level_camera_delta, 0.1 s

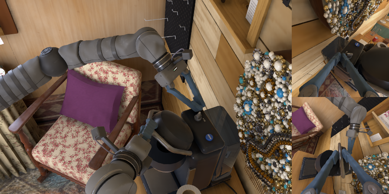R 4 650 458, 29 40 87, 52 -83 21, 12. L 162 715 587, 63 61 -49, -62 2 -78, 0. Camera 1038, 0 75 66, 100 0 0

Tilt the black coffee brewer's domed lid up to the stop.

R529473511494501514488 L499524500501501504500
